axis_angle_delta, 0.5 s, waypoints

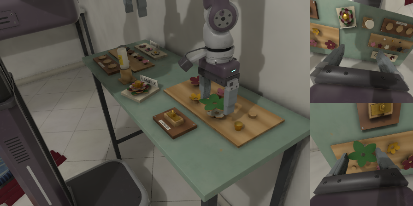R 368 -409 69, 0 0 -100, 1 100 0, 79. L 349 -23 257, 0 0 -100, 0 100 0, 94. Base. Camera -4 -791 423, 37 75 -55, 86 -50 -11

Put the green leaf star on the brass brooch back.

right position: -8.4 5.5 -0.3; rotation: 0.56 0.83 0.02 0.4; gripper: 7.6
left position: 0.0 0.0 0.0; rotation: -0.66 -0.75 0.00 0.1
base: 0.0 0.0 0.0
